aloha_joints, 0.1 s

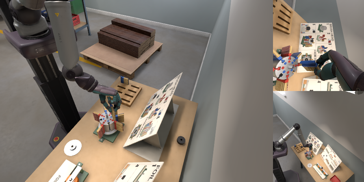R joints -9 54 -15 112 -51 -44 -17, 563 44 1070, 46 -18 -87, 40 92 2, 7, tips 15 36 124, 23 58 125, 6 58 125, -10 42 56, -22 41 51. Torso joints 967. Base. Camera 925 -215 1625, -46 54 -71, 74 67 3
[-0.150, 0.950, -0.260, 1.947, -0.885, -0.772, -0.288, 0.07, 0.015, 0.036, 0.124, 0.023, 0.058, 0.125, 0.006, 0.058, 0.125, -0.010, 0.042, 0.056, -0.022, 0.041, 0.051, 0.967, 0.000, 0.000, 0.000]

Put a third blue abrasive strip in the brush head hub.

[-0.092, 1.010, -0.274, 1.886, -0.872, -0.786, -0.274, 0.00, 0.018, 0.056, 0.116, 0.022, 0.048, 0.122, 0.006, 0.049, 0.120, -0.011, 0.042, 0.057, -0.021, 0.041, 0.051, 0.967, 0.000, 0.000, 0.000]
